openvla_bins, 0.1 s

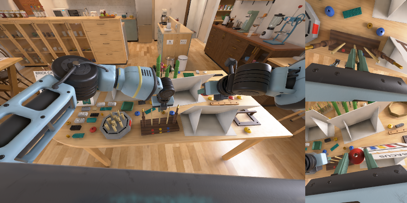R 247 -47 481, -7 4 100, 100 -7 7, 42. L 48 49 624, -4 52 85, 99 -9 10, 7. Base. Head 3 45. Camera 672, 0 -70 -71

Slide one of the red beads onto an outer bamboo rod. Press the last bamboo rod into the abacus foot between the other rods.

128 128 128 128 128 128 74 128 130 130 128 128 128 0 128 128 128 128 128
